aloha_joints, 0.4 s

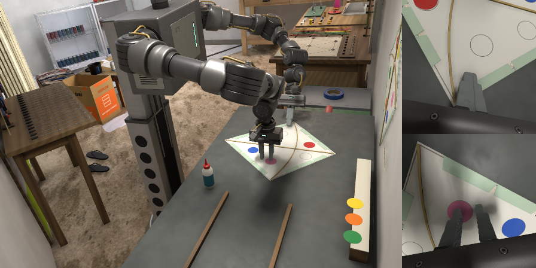R joints 82 17 -113 103 -67 -12 89, 443 -127 20, -1 0 -100, -100 6 1, 22. L joints 69 39 -99 95 -42 6 47, 487 142 16, -3 -58 -82, -100 6 0, 0. Torso joints 756. Base. Camera 651 -1077 713, -38 78 -50, 92 36 -14
[1.203, 0.679, -1.736, 1.649, -0.728, 0.103, 0.823, 0.00, 1.435, 0.289, -1.970, 1.802, -1.169, -0.212, 1.557, 0.20, 0.756, 0.000, 0.000, 0.000]

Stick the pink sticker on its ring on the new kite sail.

[1.201, 0.675, -1.740, 1.647, -0.729, 0.098, 0.820, 0.00, 1.432, 0.285, -1.969, 1.738, -1.159, -0.189, 1.503, 0.20, 0.756, 0.000, 0.000, 0.000]
